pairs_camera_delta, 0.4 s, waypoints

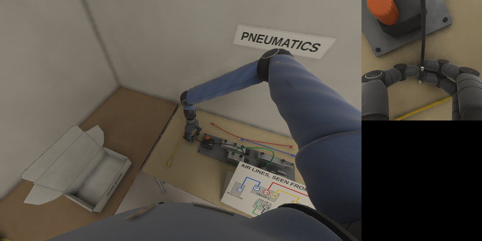R 96 132 1048, 15 73 66, -77 51 -39, 6, tips 0 -16 158, 15 12 159, -15 14 159. Base. Camera 924, 0 -60 -80

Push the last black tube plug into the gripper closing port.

position x=+63 y=-73 z=-84 rotation rx=+16.5 ry=+6.1 rz=+18.5 grip=-6 thumb thumb_x=+0 thumb_y=+15 thumb_z=-9 index index_x=+0 index_y=-13 index_z=-7 middle middle_x=+0 middle_y=-13 middle_z=-7
